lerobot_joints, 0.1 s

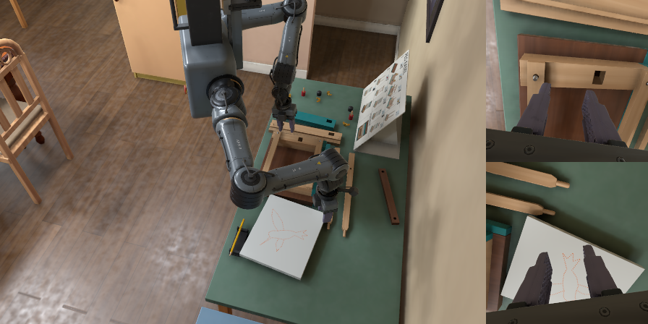R joints 103 94 -111 115 -79 -4 -71, 334 -501 172, 5 3 -100, 2 -100 -3, 42. L joints 99 3 -114 121 -65 -13 87, 308 -23 139, 14 -8 -99, 86 -48 16, 42. Torso joints 422. Base. Camera -65 -1324 1464, 9 65 -75, 99 -16 -2
{"right_j1.pos": 103.0, "right_j2.pos": 94.0, "right_j3.pos": -111.1, "right_j4.pos": 114.6, "right_j5.pos": -79.5, "right_j6.pos": -3.6, "right_j7.pos": -70.8, "right_grip.pos": 44, "left_j1.pos": 98.6, "left_j2.pos": 2.6, "left_j3.pos": -113.8, "left_j4.pos": 121.2, "left_j5.pos": -64.9, "left_j6.pos": -13.4, "left_j7.pos": 86.7, "left_grip.pos": 44, "t1.pos": 421.9, "forward.pos": 0.0, "left.pos": 0.0, "turn_left.pos": 0.0}

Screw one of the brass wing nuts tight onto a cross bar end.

{"right_j1.pos": 103.1, "right_j2.pos": 94.1, "right_j3.pos": -110.9, "right_j4.pos": 114.8, "right_j5.pos": -79.9, "right_j6.pos": -3.6, "right_j7.pos": -70.6, "right_grip.pos": 44, "left_j1.pos": 100.9, "left_j2.pos": 11.7, "left_j3.pos": -117.0, "left_j4.pos": 124.8, "left_j5.pos": -61.2, "left_j6.pos": -18.4, "left_j7.pos": 78.2, "left_grip.pos": 44, "t1.pos": 420.0, "forward.pos": 0.0, "left.pos": -0.1, "turn_left.pos": 0.0}
